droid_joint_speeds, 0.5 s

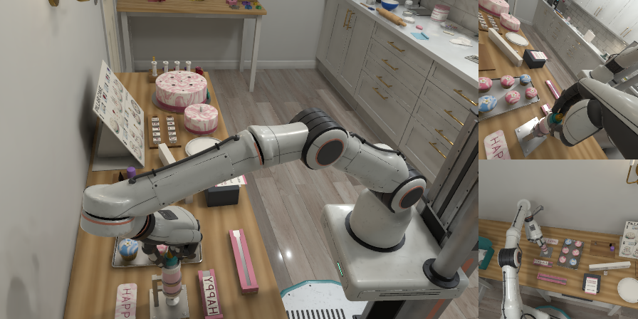R joints -19 50 55 -68 142 105, 639 129 1002, 2 -2 -100, -78 -62 0, 24, tips 21 45 176, 34 90 177, 9 92 178, -15 61 79, -31 59 72. Torso joints 541. Base. Camera 579 708 1734, -11 -79 -60, -99 8 8

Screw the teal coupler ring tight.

[0.25, 0.16, -0.27, 0.40, 0.36, 0.83, 0.93, 0.000, 0.000, 0.000, 0.000, 0.000, 0.000, 0.000, 0.000, 0.000, 0.000, 0.000, 0.000, 0.000, 0.000, 0.000, 0.000, 0.000, 0.000, 0.000]
